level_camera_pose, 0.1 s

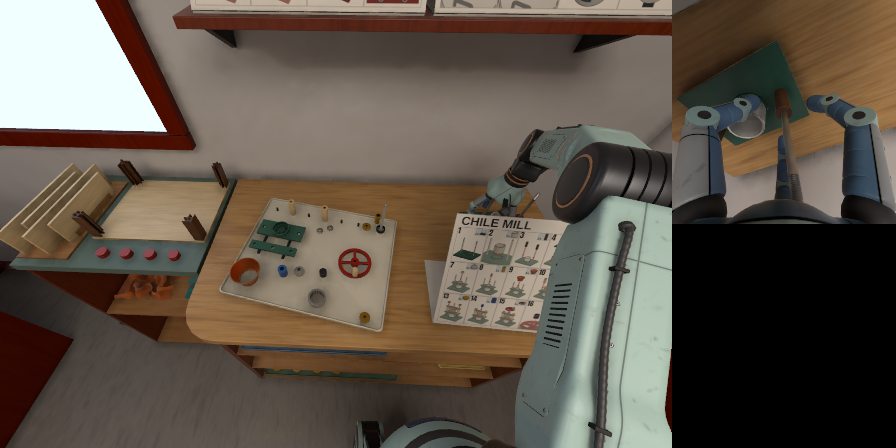R 461 613 543, -6 99 9, -57 -11 81, 61, tips 0 -39 147, 32 19 147, -34 20 147. Base. Camera 701, 0 77 63, 100 0 0
R615653386494599509443489581061t500500500i500500500m500500500 B500500500

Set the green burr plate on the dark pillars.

R615653386494599509443489581068t500497500i503502500m497502500
